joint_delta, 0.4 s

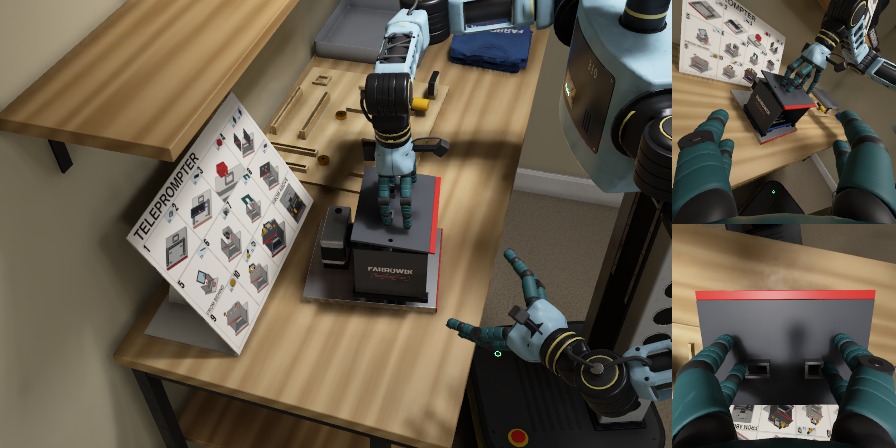R joints 82 12 -83 90 87 -95 -2, 420 31 183, -9 2 -100, 19 98 0, 103, tips 19 -60 131, 19 60 131, -19 51 132, -19 -52 132. L joints 87 124 -120 125 -13 54 -173, 314 292 214, 48 -85 -20, -68 -51 53, 112, tips 19 66 131, 19 -66 131, -19 -66 131, -19 66 131. Torso joints 704. Base. Camera 521 958 1024, 1 -72 -69, -100 3 -5

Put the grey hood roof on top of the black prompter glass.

R491488520441547478458501t500500500i500500500m500489501r500509501 L500501500500500500500500i500500500r500499500 B500500500
